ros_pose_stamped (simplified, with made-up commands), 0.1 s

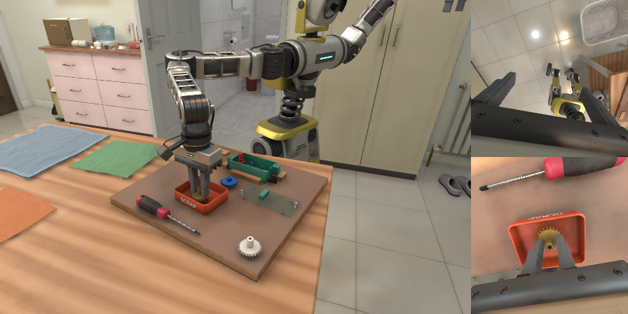R 210 -629 983, 0 0 -100, -96 -27 0, 23. L 386 265 1375, 0 0 -100, 0 -100 0, 110. Base. Camera 733 -957 1400, -67 57 -47, 65 76 0
right_pose: {position: {x: 0.2103, y: -0.6287, z: 0.9827}, orientation: {x: 0.796, y: -0.606, z: 0.000, w: 0.001}}
right_gripper: {position: 0.0229}
left_pose: {position: {x: 0.3860, y: 0.2654, z: 1.3754}, orientation: {x: 1.000, y: 0.000, z: 0.000, w: 0.000}}
left_gripper: {position: 0.1100}
base: {forward: 0.0000, left: 0.0000, turn_left: 0.000}

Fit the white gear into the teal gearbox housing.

right_pose: {position: {x: 0.2102, y: -0.6288, z: 0.9878}, orientation: {x: 0.796, y: -0.606, z: 0.000, w: 0.001}}
left_pose: {position: {x: 0.3860, y: 0.2653, z: 1.3754}, orientation: {x: 1.000, y: 0.000, z: 0.000, w: 0.000}}
base: {forward: -0.0001, left: 0.0000, turn_left: 0.000}
